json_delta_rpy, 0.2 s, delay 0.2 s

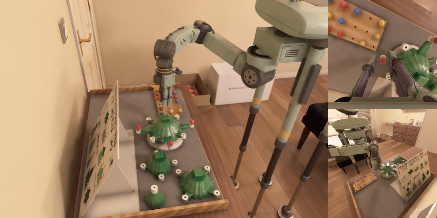R 645 -13 127, 1 0 -100, -38 93 0, 29. Base. Camera 798 901 756, -13 -80 -59, -99 16 0

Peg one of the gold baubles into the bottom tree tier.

{"arm": {"position": {"x": -11.3, "y": -10.6, "z": -25.0}, "rotation": {"roll": -0.3, "pitch": -0.1, "yaw": 1.9}}}
